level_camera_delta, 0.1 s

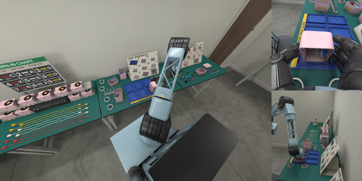R 213 811 687, -81 50 -32, -37 -1 93, 84, tips 0 -55 176, 30 52 178, 0 52 178, -30 52 178. Camera 1696, 0 80 60, 100 0 0

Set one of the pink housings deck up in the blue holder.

R498498499506500484516t500492500i500509500m500509500r500509500
